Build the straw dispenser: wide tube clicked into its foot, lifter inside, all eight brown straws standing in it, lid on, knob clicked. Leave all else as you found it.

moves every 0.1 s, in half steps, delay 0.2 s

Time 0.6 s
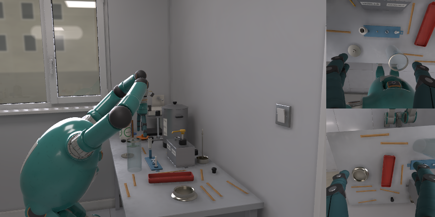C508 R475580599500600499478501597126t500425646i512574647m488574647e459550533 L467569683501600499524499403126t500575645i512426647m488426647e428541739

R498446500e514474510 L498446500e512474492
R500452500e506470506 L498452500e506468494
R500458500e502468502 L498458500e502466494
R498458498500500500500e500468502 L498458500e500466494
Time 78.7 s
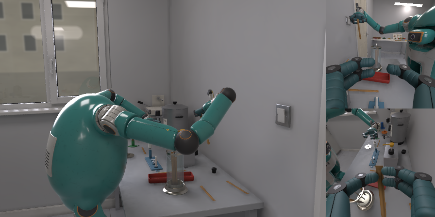C508 R545558594460543581590503543005t500488629i512510630m488510630e522571504 L483590683524501403403500476021t500520629i512482631m488482631e408548727

R415504463534496515500 L480500555
R413520463534494513500 L487498534
R423534468532494513500 L496500516
R437540474526496511500 L500500504
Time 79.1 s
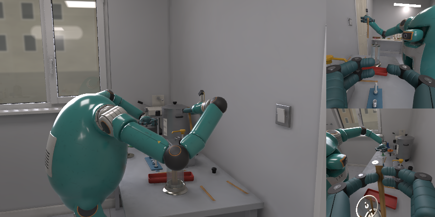C508 R530556588455521587589502546005t500488629i512510630m488510630e513582495 L478590695524501403403500476021t500520629i512482631m488482631e406549728

R457534483518496509500
R474522489512498506500
R488512496
hold
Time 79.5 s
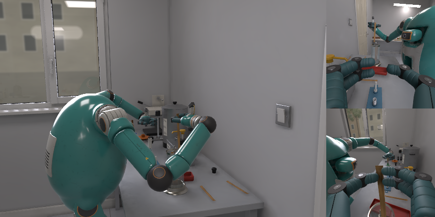C508 R517563583452501588588500548005t500488629i512510630m488510630e496601490 L478590696524501403403500476021t500520629i512482631m488482631e406549728

R500502502500498500500
hold
hold
R502502502
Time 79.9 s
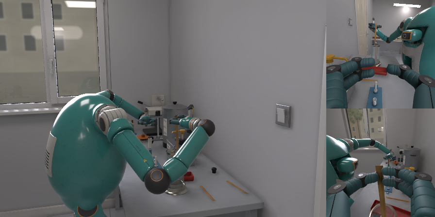C508 R517563583452500588588500548005t500488629i512510630m488510630e496601490 L478590696524501403403500476021t500520629i512482631m488482631e406549728

R506508506
R510520510
R512532512e498508504
R508552508
